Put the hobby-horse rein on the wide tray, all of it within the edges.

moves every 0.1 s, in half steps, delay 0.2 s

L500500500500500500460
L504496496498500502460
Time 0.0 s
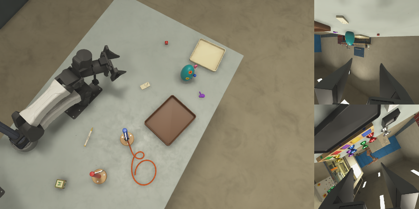C570 R400752188579540453560465572075 L480751385586527543458490590075

L509492493494502501460
L518478481490506501469
L527464468486510501500
L533450441484516497500
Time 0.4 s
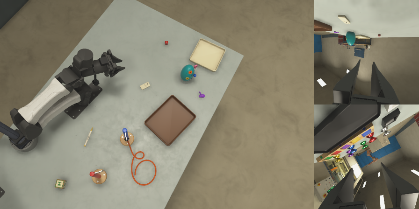C570 R400752188579539453560465572075 L482749383587530539461494592020

L531440418483520490500
L523440398481526486500
L512446389477528484500
L500458384475530486500
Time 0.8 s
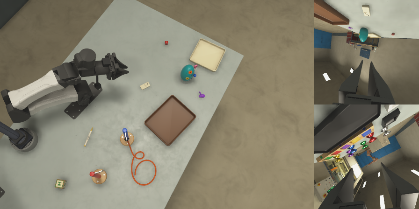C570 R400752188579540453560465572075 L488739368593529523474505596020

L488468385475532490500
L478476390476532496500
L473480395478534502500
L469488395483532511500
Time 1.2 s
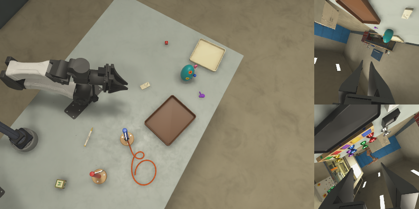C570 R400752188579539453560465572075 L485733342597524492501525597020

L465498391488532517500
L464512386498530520500
L468524389508522521500
L471536393523514516500
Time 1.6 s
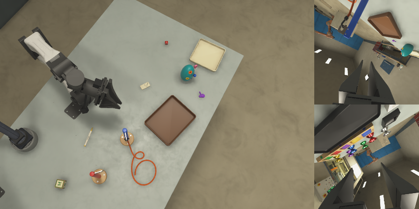C570 R400752188579539453560465572075 L479733319589534469520532593020

L478548404533504511500
L487556425538496505500
L494556449536490501500
L501550470530488499500
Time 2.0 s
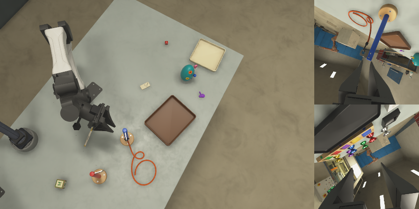C570 R400752188579539453560465572075 L475742302586546476520513597020

L503538486520490498500
L503520494510494499500
L500506498504496498500
hold
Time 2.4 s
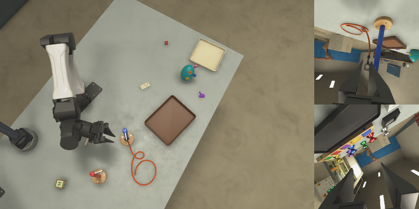C570 R400752188579539453560465572075 L476749299587547487515501599020

hold
L502498498
L510500499500494500500
L518502498500490500500
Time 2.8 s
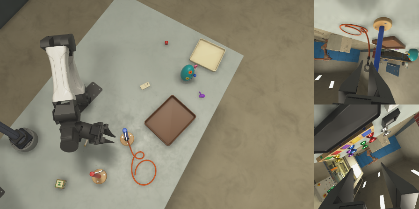C570 R400752188579540453560465572075 L476749299587547488514500599020

L532506499500482500500
L540508500498478500500
L540510500496478498500
L538510499496480498500
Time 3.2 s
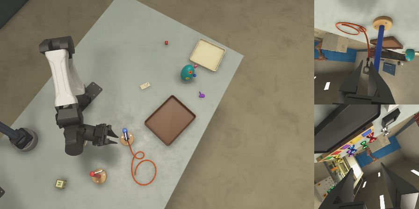C570 R400752188579539453560465572075 L481751299588547497504500600020

L530506499498486500500
L520502500498492500500
hold
hold
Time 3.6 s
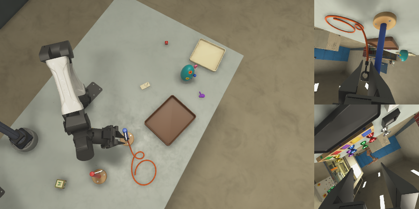C570 R400752188579540453560465572075 L486752300588547505494501600020

hold
L508508501502500500500
L512514505502500502493
L510514505
L504510502502502502495
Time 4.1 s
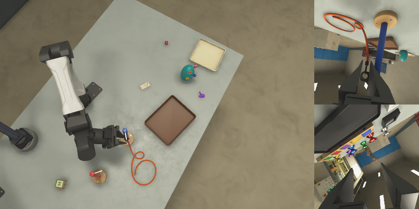C570 R400752188579540453560465572075 L487753300588547506493501600016

hold
L500504502500500502497
hold
L500502502500500500500
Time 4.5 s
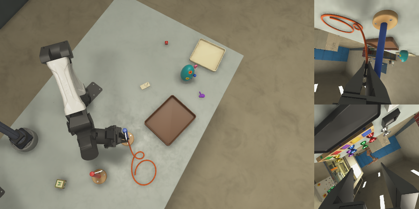C570 R400752188579539453560465572075 L488754300588547506494500600008

L500498500501500494500
L500492500501502488500
L502488502502502480500
L504488502502504474500
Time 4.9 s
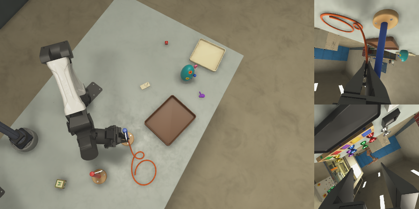C570 R400752188579540453560465572075 L488754300590544505494500600008

L504488502505504470500
L502488502505504470500
L498484500505506470500
L494482499502510472500
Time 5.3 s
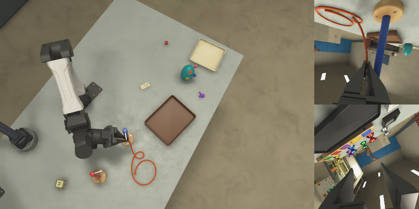C570 R400752188579540453560465572075 L489752300597525503498497600008

L484480497502518482500
L477480492501522492500
L475482492500520496500
L480490496500516498500
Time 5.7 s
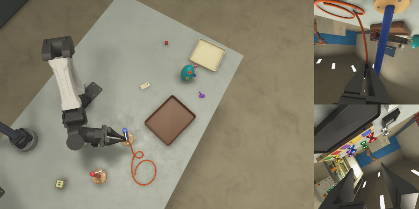C570 R400752188579539453560465572075 L486749299598516492508496600008

hold
L496500500
hold
hold
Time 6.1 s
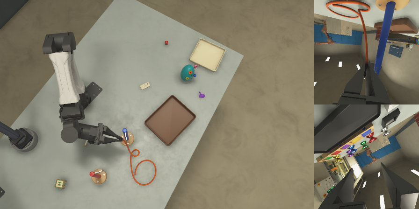C570 R400752188579539453560465572075 L484747298598515486515496599008

L501490494500502502500
L503480488500504504500
L506456476499506508500
L514432473499508514500
L527402472498512520500
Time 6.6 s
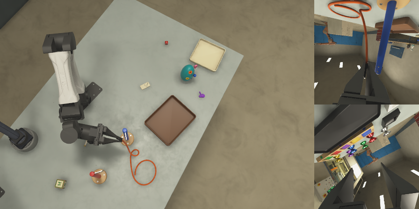C570 R400752188579539453560465572075 L484744296597518484517495598008

L534386475500514524500
L538376483502514526500
L539378491506514527500
L540386500506514523500
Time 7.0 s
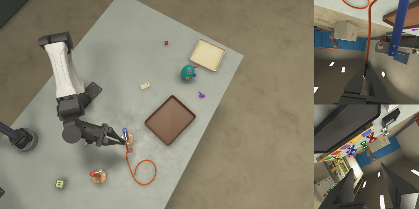C570 R400752188579539453560465572075 L489726291592530477525498597008

L538394503506512521500
L530400507506512519500
L526398506503512512500
L525386508496512496500
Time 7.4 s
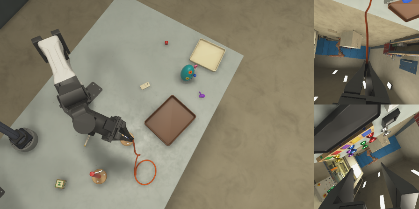C570 R400752188579539453560465572075 L497703291584545470534499594008

L529372511492514479500
L529366515485514465500
L528366519478514454500
L525366518474512450500
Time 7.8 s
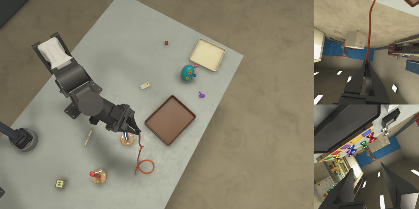C570 R400752188579539453560465572075 L502679292584538461542500591008

L523358516472512447500
L519354516470512447500
L515350515469512447500
L507348515467510445500
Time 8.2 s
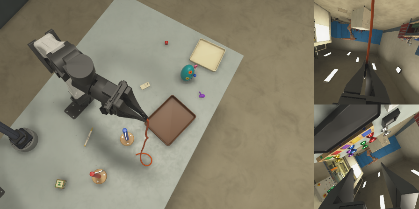C570 R400752188579539453560465572075 L508654295587502451549500587008

L501348514467510445500
L497364512468508451500
L495384508473506460500
L499420510481502470500
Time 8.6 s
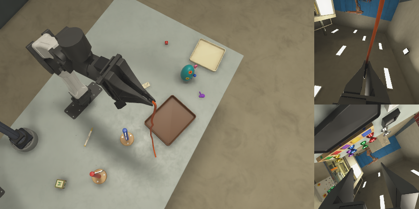C570 R400752188579539453560465572075 L510626297577462449555500583008

L507448515488498481500
L516474527493492489500
L523488536496488496500
L528496547498486498500
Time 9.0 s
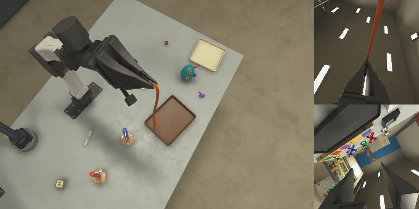C570 R400752188579539453560465572075 L511612300569443455555500583008

L530498551500484498500
L533500553500482498500
L534502549500484498500
L534502549500484498500
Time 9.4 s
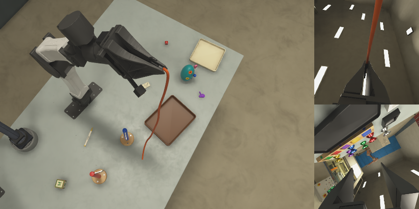C570 R400752188579539453560465572075 L516612309573443463545500589008

L535500553500482500500
L536500551500484500500
L536498551500484500500
L536496549498486500500
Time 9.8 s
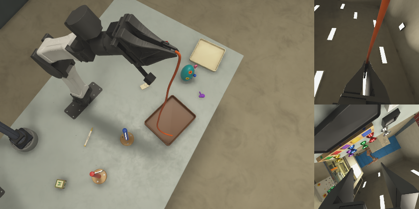C570 R400752188579539453560465572075 L524612321577443473533500594008

L530492543498488498500
L521494532500490498500
L512494519500494498500
L505494508
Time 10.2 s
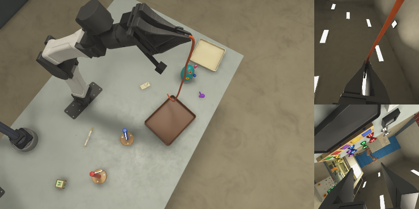C570 R400752188579539453560465572075 L530612329580443480524500597008

L502496504
L500498502
hold
hold
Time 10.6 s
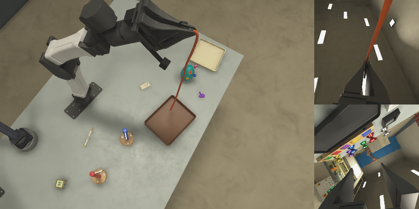C570 R400752188579539453560465572075 L531612331580442482523500597008

hold
hold
hold
hold
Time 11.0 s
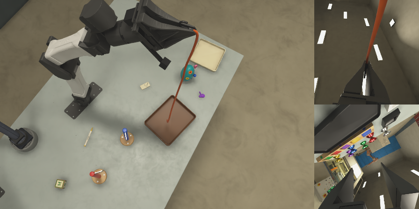C570 R400752188579539453560465572075 L531612331580442482523500597008

hold
hold
hold
hold
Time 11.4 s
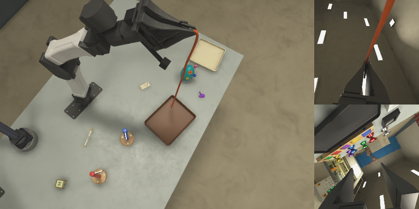C570 R400752188579539453560465572075 L531612331580442482523500597008

hold
hold
hold
hold
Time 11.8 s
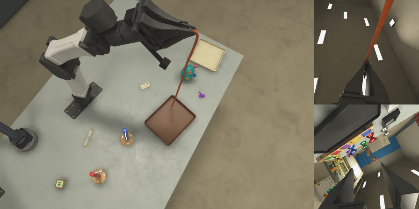C570 R400752188579539453560465572075 L531612331580442482523500597008

hold
hold
hold
hold
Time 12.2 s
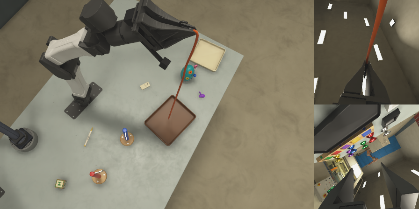C570 R400752188579539453560465572075 L531612331580442482523500597008

hold
hold
hold
hold
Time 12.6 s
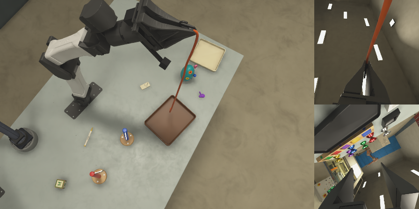C570 R400752188579539453560465572075 L531612331580442482523500597008

hold
hold
hold
hold
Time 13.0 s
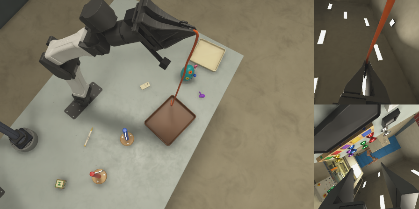C570 R400752188579539453560465572075 L531612331580442482523500597008

hold
hold
hold
hold
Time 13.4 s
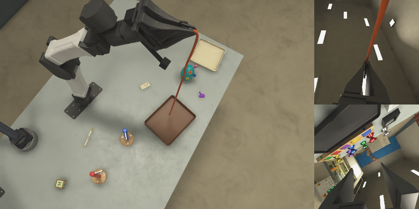C570 R400752188579539453560465572075 L531612331580442482523500597008

hold
hold
hold
hold
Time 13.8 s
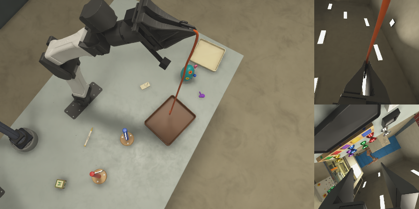C570 R400752188579539453560465572075 L531612331580442482523500597008

hold
hold
hold
hold
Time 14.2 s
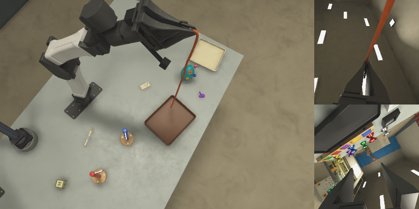C570 R400752188579539453560465572075 L531612331580442482523500597008

hold
hold
hold
hold
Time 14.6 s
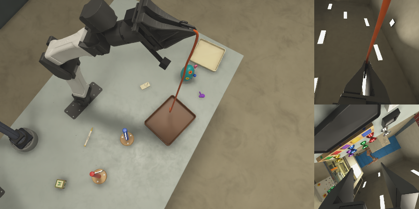C570 R400752188579539453560465572075 L531612331580442482523500597008

hold
hold
hold
hold
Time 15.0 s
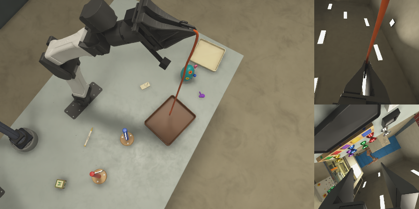C570 R400752188579539453560465572075 L531612331580442482523500597008

hold
hold
hold
L502510500502500504500
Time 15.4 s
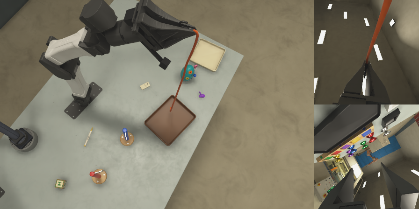C570 R400752188579539453560465572075 L531612331580442482523500597008

L502526500503500510500
L502552498506500523500
L500574498507500533500
L502584502509500537500
L504590504510500541500
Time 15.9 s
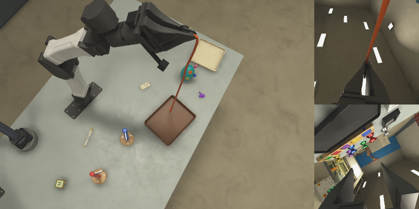C570 R400752188579539453560465572075 L532619330585452480522500597008

L504596500510502543500
L504602500510500543500
L504604500510500543500
L504612500512500547500
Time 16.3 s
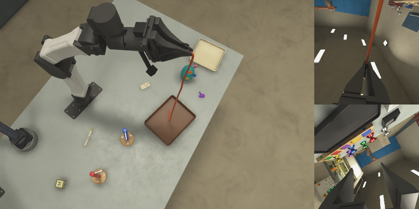C570 R400752188579539453560465572075 L534638330595480478523500597008

L502616498512502547500
L502614500510500545500
L502614496510500543500
L504614498510500543500
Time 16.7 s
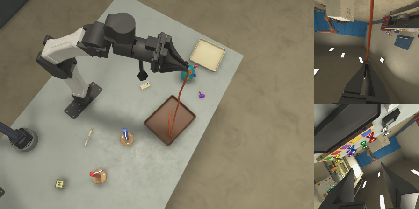C570 R400752188579539453560465572075 L535663330596516478523501597008

L502620498510502543500
L502622500512502543500
L500622496510502541500
L503616494509500539500
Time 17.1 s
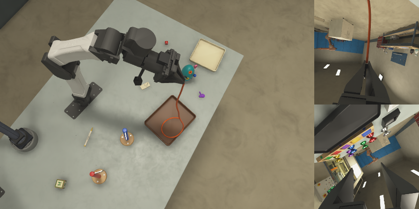C570 R400752188579539453560465572075 L535683330589541479522501597008

L501614494509500535500
L501606494507500531500
L498582496504500520500
L500554498503500510500
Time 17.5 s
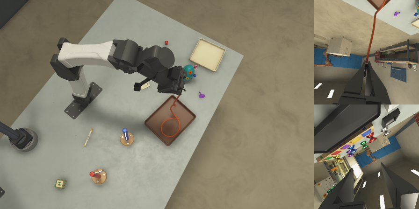C570 R400752188579539453560465572075 L535708329574565483522500597008

L502528498
hold
L500500500500500500500
hold
